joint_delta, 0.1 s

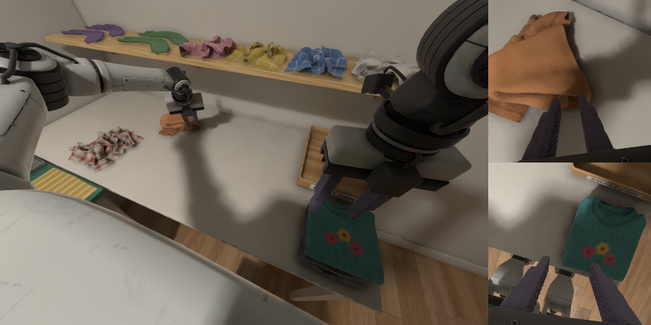R joints 100 27 -78 117 -75 100 -99, 335 -69 992, 0 0 -100, 20 -98 0, 61. L joints 100 52 -123 70 -102 56 -113, 620 507 835, 34 30 -89, 66 -75 0, 27. Torso joints 316. Base. Head 24 49. Camera 141 32 1281, 60 26 -76, 41 -91 0

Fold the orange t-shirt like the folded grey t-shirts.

L470477503458501477496500 B500500500
